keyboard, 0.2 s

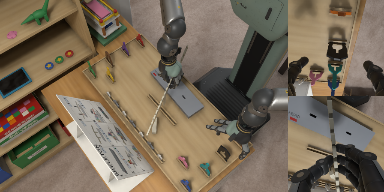R 61 1094 652, 9 100 -4, 91 -10 -41, 1, tips 0 -12 144, 23 7 146, 0 7 146, -23 7 146. L 278 1119 374, -14 99 -9, 61 2 -79, 105, tips 0 63 145, 23 -103 129, 0 -60 147, -23 -103 129. Base. Camera 1258, -5 88 47, 100 5 0

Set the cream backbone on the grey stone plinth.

R> d5 f1 w8 q14 x1
